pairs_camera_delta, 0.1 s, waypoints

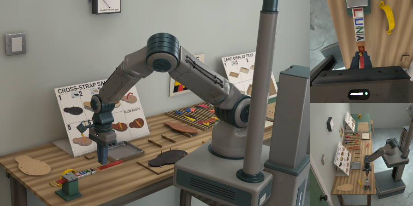R -195 212 1680, -5 95 31, -67 -26 70, 12. Base. Camera 837, 4 -95 -32

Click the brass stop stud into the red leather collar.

position x=-4 y=+5 z=-2 rotation rx=-0.1 ry=-0.7 rz=-0.3 grip=-12 | base forward=+0 left=+0 turn_left=+0.0
